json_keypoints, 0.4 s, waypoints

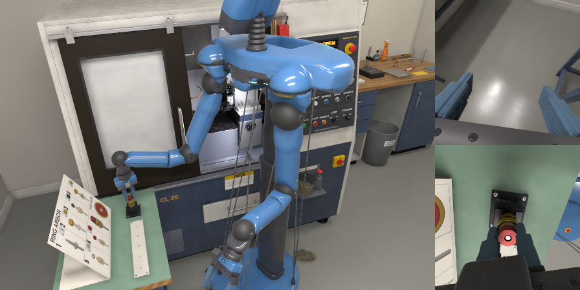R 521 -357 97, 0 0 -100, -100 1 0, 26. L 495 325 126, 68 15 -72, -1 -98 -21, 94. Base. Camera 821 856 1068, -49 -70 -52, -81 59 -5
{"right": {"points": [521.2, -357.1, 216.8, 543.6, -357.6, 96.8, 497.9, -357.3, 96.9]}, "left": {"points": [413.7, 307.4, 212.7, 494.7, 269.2, 114.5, 496.0, 380.7, 138.4]}, "base": [0.0, 0.0, 0.000]}

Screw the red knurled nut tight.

{"right": {"points": [521.4, -357.1, 216.5, 555.8, -358.1, 96.4, 486.1, -356.8, 96.6]}, "left": {"points": [413.9, 307.4, 212.5, 494.8, 269.2, 114.3, 496.1, 380.6, 138.3]}}
